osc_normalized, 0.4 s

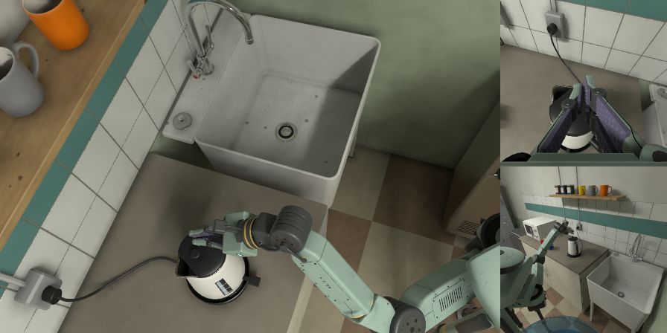R 504 648 307, 45 72 -53, 87 -49 8, 3. Camera 136 553 1283, 44 -7 -90, -41 -90 -13

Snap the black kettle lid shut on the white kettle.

[0.100, -0.394, 0.081, 0.004, 0.001, 0.009, 0.10]
